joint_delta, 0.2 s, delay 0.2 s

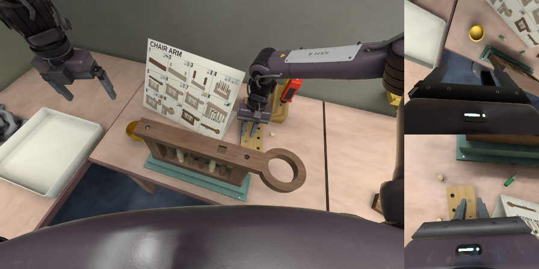R joints 99 30 -128 83 -65 28 -27, 471 -197 103, -30 8 -95, 21 98 1, 25. L joints 141 47 -135 103 -79 30 136, 475 294 334, 0 0 -100, 0 -100 0, 110. Torso joints 808. Base. Camera 125 -2 683, 51 -2 -86, -4 -100 0

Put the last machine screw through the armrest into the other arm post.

R457482497445503483437500 L499501500502502497502500 T503 B500500500
